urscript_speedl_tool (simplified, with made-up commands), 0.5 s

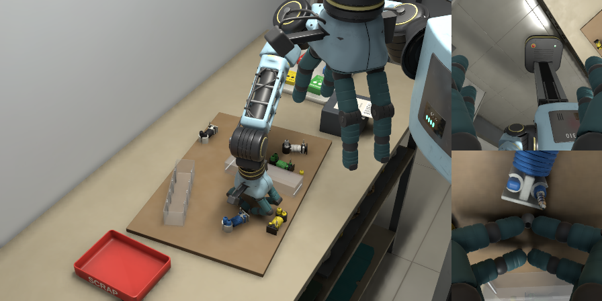R 71 1032 1101, 10 99 14, -82 0 58, 5, tips 18 -9 109, 19 12 109, -19 8 109, -19 -8 109. L 126 406 579, 0 100 0, -32 0 95, 112, tips 19 66 131, 19 -66 131, -19 -66 131, -19 66 131. Base. Camera 1040, 0 61 79, 100 0 0

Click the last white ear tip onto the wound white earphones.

right: speedl(in_tool([0.001, 0.001, -0.002, 0.00, 0.00, 0.00]), a=5)
right: rq_move(250)
right: set_thumb([0.000, -0.002, -0.002])
right: set_index([0.000, 0.000, -0.003])
right: set_middle([0.000, -0.001, -0.003])
right: set_ring([0.000, 0.002, -0.003])
left: speedl(in_tool([0.000, 0.000, 0.000, 0.00, 0.00, 0.00]), a=5)
left: rq_move(0)
left: set_thumb([0.000, 0.000, 0.000])
left: set_index([0.000, 0.000, 0.000])
left: set_middle([0.000, 0.000, 0.000])
left: set_ring([0.000, 0.000, 0.000])
set_base([0.000, 0.000, 0.000])
